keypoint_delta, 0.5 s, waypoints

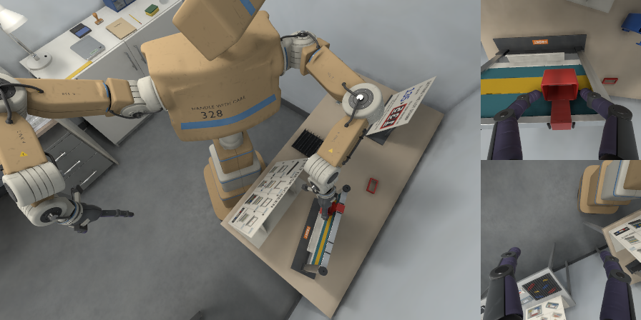R -460 703 112, 0 100 0, 95 0 33, 126, tips 0 -74 146, 0 74 147. L 298 879 193, 35 93 -16, 42 0 91, 64, tips 0 40 146, 0 -41 147. Base. Camera 1149, -5 91 41, 100 5 0

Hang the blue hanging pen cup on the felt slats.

R500500500500500500500500500 L502456526482501472500507543t500480497i500526495 B500500500
